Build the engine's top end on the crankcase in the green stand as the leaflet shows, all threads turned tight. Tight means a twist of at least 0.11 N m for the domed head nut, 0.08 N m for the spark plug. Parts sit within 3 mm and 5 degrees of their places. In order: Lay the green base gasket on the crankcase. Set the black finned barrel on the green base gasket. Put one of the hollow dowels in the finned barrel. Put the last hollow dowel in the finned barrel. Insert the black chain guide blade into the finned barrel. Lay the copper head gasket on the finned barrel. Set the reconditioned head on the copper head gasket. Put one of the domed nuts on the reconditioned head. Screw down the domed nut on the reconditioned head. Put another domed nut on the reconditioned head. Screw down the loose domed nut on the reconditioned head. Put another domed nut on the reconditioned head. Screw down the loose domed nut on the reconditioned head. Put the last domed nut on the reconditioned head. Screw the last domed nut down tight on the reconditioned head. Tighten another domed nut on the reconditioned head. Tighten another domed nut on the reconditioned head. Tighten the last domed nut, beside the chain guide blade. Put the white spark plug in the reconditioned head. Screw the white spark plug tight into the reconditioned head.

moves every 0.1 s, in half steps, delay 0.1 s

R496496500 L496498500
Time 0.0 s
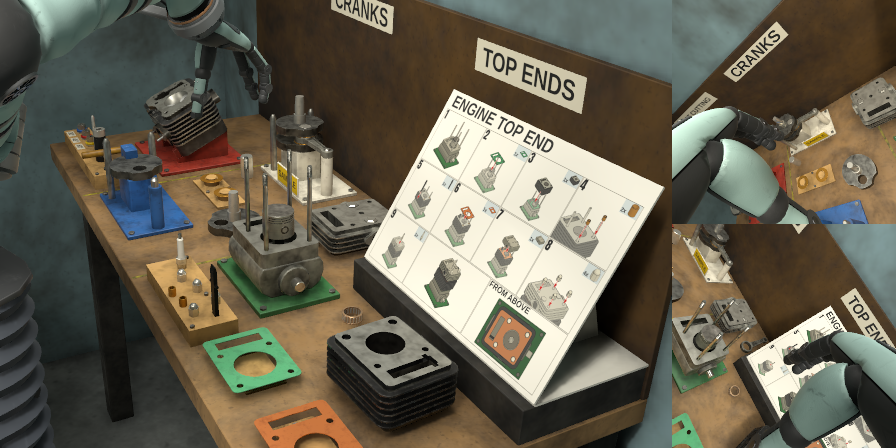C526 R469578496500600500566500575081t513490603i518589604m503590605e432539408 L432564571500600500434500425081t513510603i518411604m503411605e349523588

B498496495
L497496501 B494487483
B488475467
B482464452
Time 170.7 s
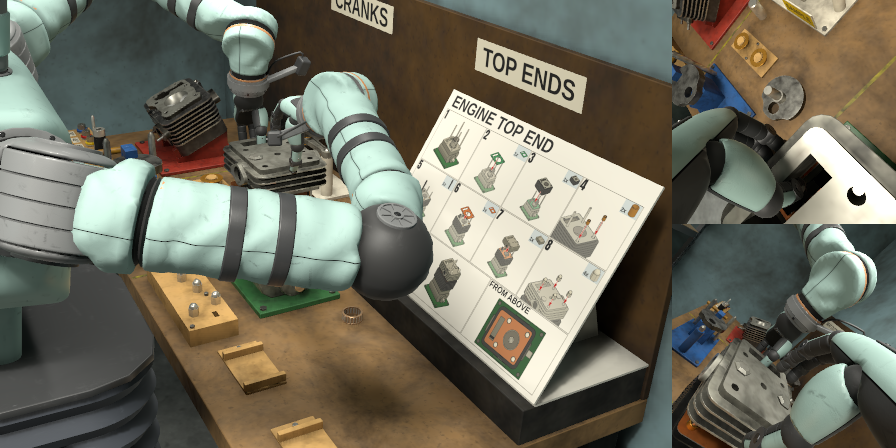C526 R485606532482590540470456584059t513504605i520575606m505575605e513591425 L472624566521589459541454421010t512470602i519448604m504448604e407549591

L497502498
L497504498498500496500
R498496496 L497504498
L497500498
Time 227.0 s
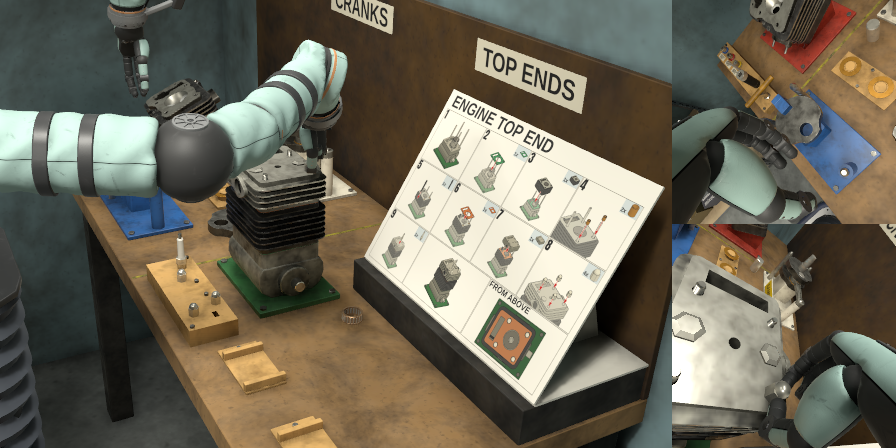C526 R494620545500600498519502598003t514527589i515549592m505537561e462579456 L419606601519591462542458419032t513484605i520439605m505438605e352541623

R497496498501610498500m500500497
R497496498501610498500
R496496500501610498500t501512495m500500497
R497496501501610498500
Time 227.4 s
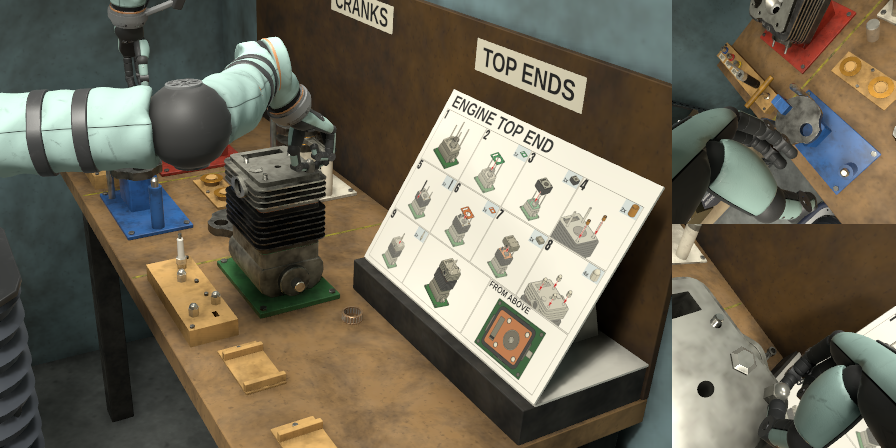C526 R494620544499600499585502553004t514526590i515548592m506537557e462570459 L419606601519591462542458419032t513484605i520439605m505438605e352541623

R496496502499610497500
R497496501498612496500t502507497i501493497
R497496501498612496500t502501500i500499500m500500501
R499496502499588497500t502499500i500501500
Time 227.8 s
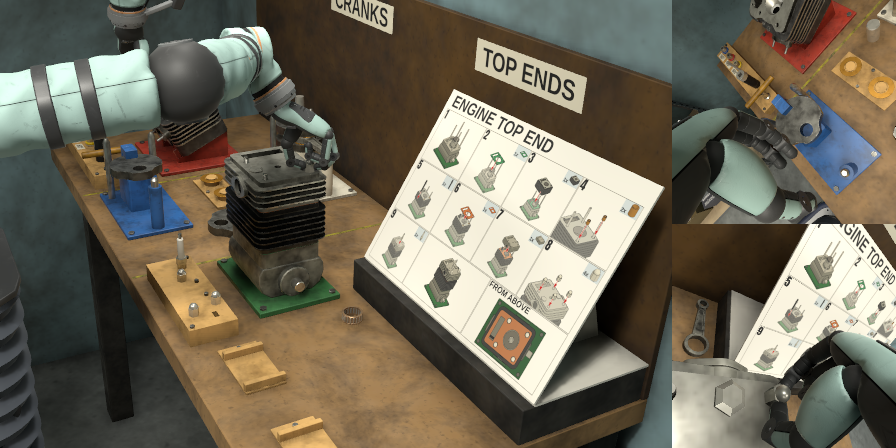C526 R493620544499600500596501472004t512526590i515548592m506537555e458564478 L419606601519591462542458419032t513484605i520439605m505438605e352541623

R499494502499546497500t502498500i500502500
Rt502498499i500502499
Rt501497500i500502500
Rt500495500i499507499m500500502
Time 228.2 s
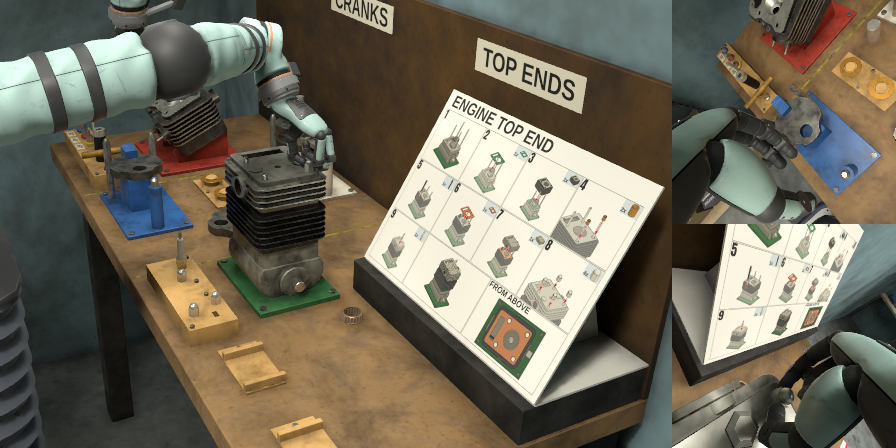C526 R493620545500600499577500436007t513524590i515551592m506537556e453563489 L419606602519591462542458419032t513484605i520439605m505438605e352541623

Ri499506500m500500504
Rt500499500m500500504
R501498498t501502500m500500504
hold
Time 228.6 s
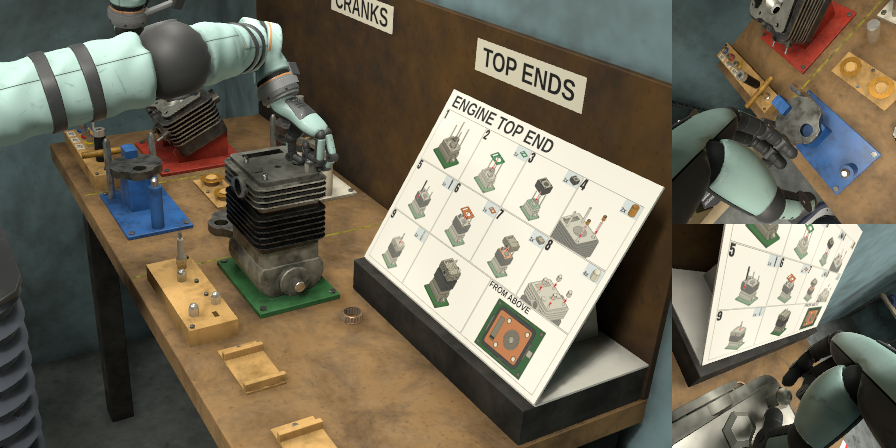C526 R493620545500600499577499436015t514520590i514557591m506537560e453563489 L419606602519591462542458419032t513484605i520439605m505438605e352541623

hold
Rt500501500
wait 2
R496498495
R494498494503496499500
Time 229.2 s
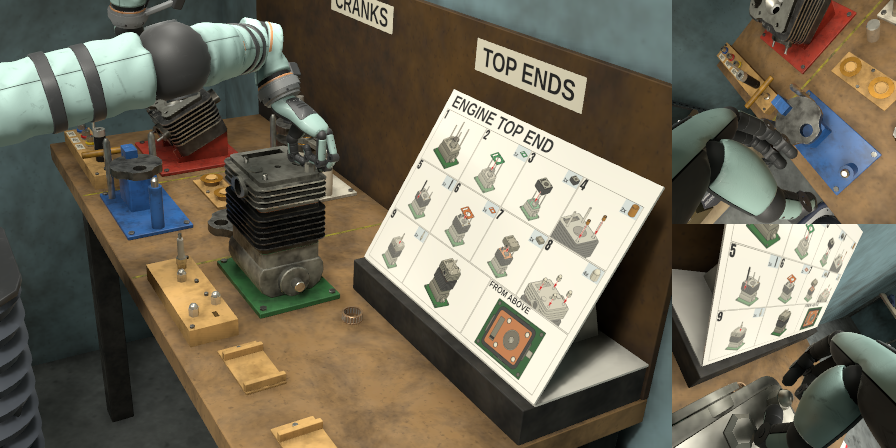C526 R494620545500600499577499436012t514522591i514557592m506537562e453563490 L419606602519591462542458419032t513484605i520439605m505438605e352541623

R494498494502464501500
R499498494502426501500
R502498494502408501500
R500496496500406500500
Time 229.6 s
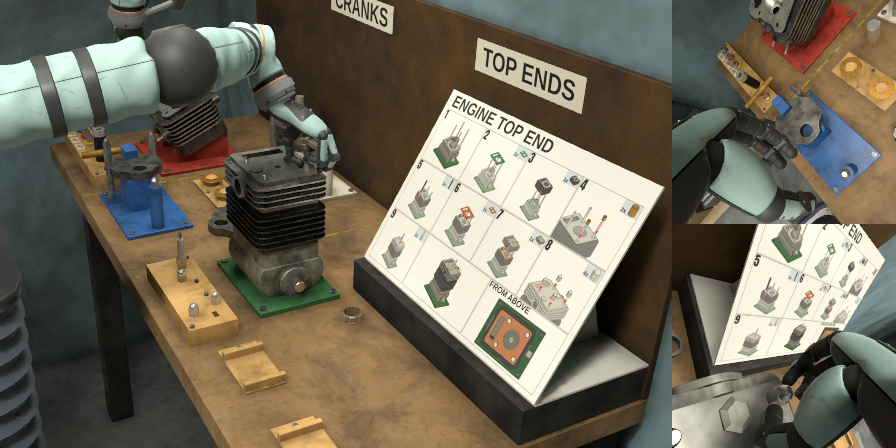C526 R493620545500600500592500460012t514522591i514557592m506537562e457564481 L419606602519591462542458419032t513484605i520439605m505438605e352541623

R501496498500404500500
R501498498502404501500e515528427
R501498498502404501500
R500498500502404501500
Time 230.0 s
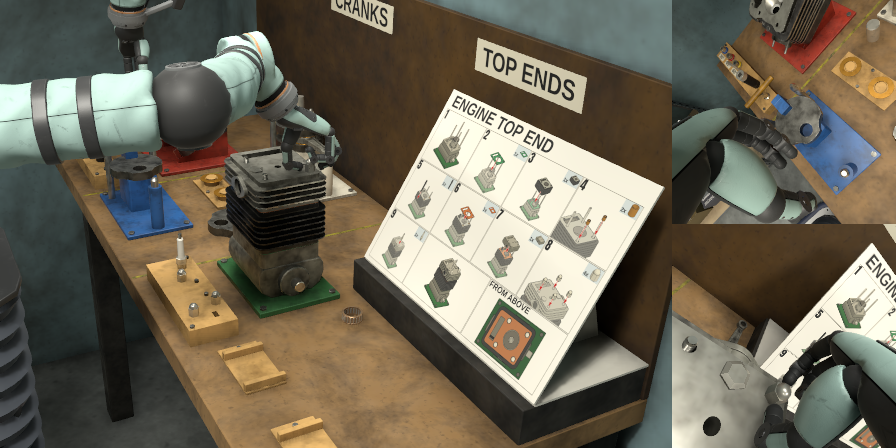C526 R493620544500600500595500532012t514522591i514557592m506537562e462569463 L419606601519591462542458419032t513484605i520439605m505438605e352541623

R500498500502404501500
R500496500502404501500
R500496500502406501500
R500498500502406501500t500502500i500498500
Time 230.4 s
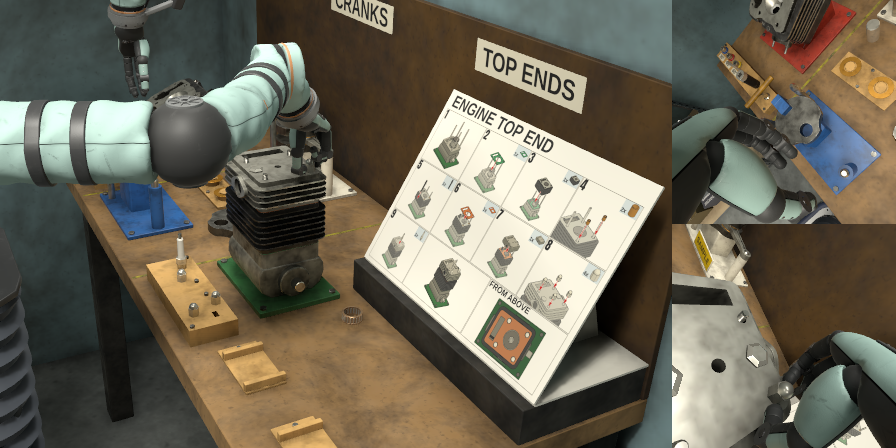C526 R494620545500600499549501587012t514522591i514557592m506537562e463576453 L419606601519591462542458419032t513484605i520439605m505438605e352541623

R499498502502404501500t500505500i500495500
R497498501501404498500
R496498502501404498500i500495500
R494496501500414500500i500500499
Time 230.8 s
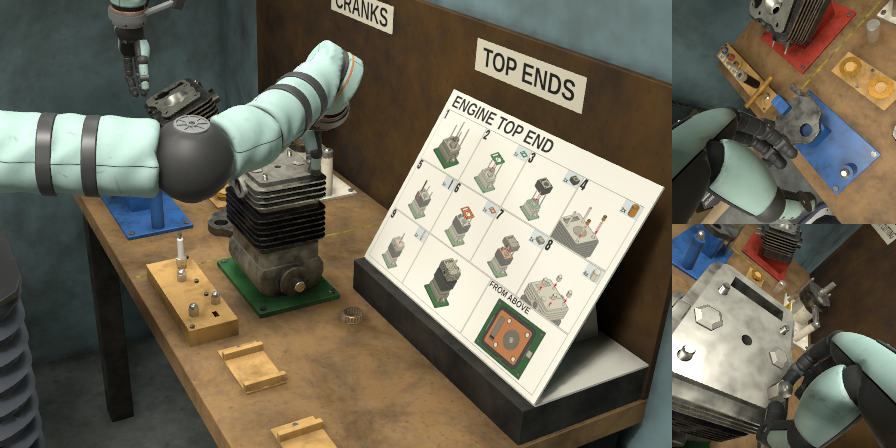C526 R494620545500600500479500598007t514525591i515554592m506537562e462582462 L419606601519591462542458419032t513484605i520439605m505438605e352541623

R496496500500480500500t500501500
R498498496498560499500t500499500i500499500
R498498492498598499500t501502498i501495499
R499496490501608498500t501507496i502490496m500500497e510474417
